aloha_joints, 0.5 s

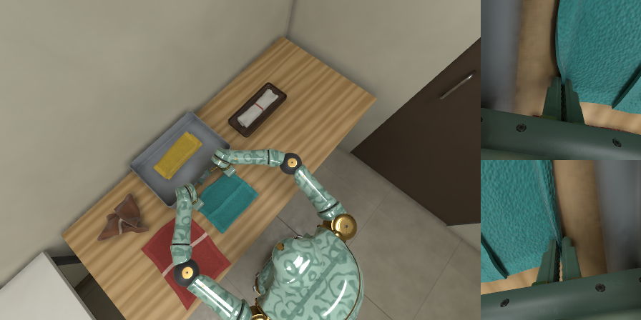R joints 123 14 -101 59 -110 107 -79, 692 -105 15, -2 2 -100, 100 -2 -2, 5. L joints 126 14 -105 62 -105 104 -75, 684 102 16, -2 -1 -100, -100 -4 2, 3. Torso joints 88. Base. Camera 382 69 1180, 25 -22 -94, -71 -70 -2
[2.196, 0.245, -1.829, 1.080, -1.839, 1.814, -1.306, 0.03, 2.153, 0.239, -1.757, 1.023, -1.920, 1.865, -1.383, 0.05, 0.088, 0.000, 0.000, 0.000]

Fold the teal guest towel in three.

[2.275, 0.316, -1.804, 1.257, -1.865, 1.808, -1.194, 0.01, 2.205, 0.330, -1.699, 1.227, -1.979, 1.875, -1.267, 0.06, 0.089, 0.000, 0.000, 0.000]
